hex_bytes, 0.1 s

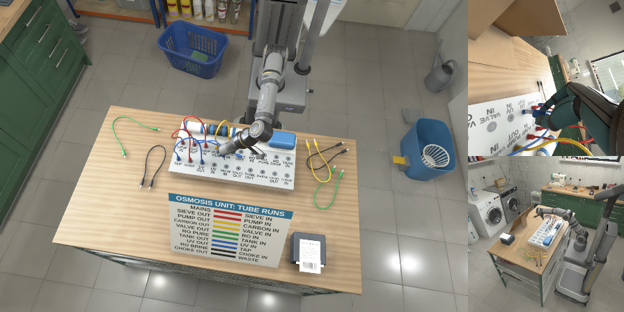R -21 1005 516, -19 95 26, -93 -9 -35, 3, tips 11 28 105, 13 49 106, 5 38 52. Base. Camera 1191, 2 89 45, 100 -2 0

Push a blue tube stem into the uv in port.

80E8418CD8106C67A5FFF80D81A7E780D7E67E6800800800800800800
